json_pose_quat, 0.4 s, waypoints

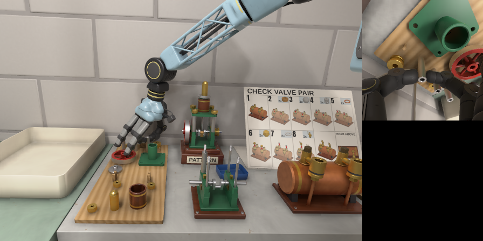R 633 670 51, 4 22 -98, -91 40 5, 9, tips 0 -18 157, 30 107 170, 0 14 159, -30 106 171. Base. Camera -63 310 376, 91 29 -29, 32 -95 4
{"arm": {"position": [0.633, 0.670, 0.051], "rotation": [0.077, -0.541, 0.833, 0.080], "gripper": 0.009, "thumb": [0.000, -0.018, 0.157], "index": [0.030, 0.107, 0.170], "middle": [0.000, 0.014, 0.159], "ring": [-0.030, 0.106, 0.171]}, "base": [0.000, 0.000, 0.000]}

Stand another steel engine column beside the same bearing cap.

{"arm": {"position": [0.624, 0.660, 0.102], "gripper": 0.000, "thumb": [0.000, -0.014, 0.155], "index": [0.030, 0.099, 0.175], "middle": [0.000, 0.007, 0.156], "ring": [-0.030, 0.101, 0.174]}}
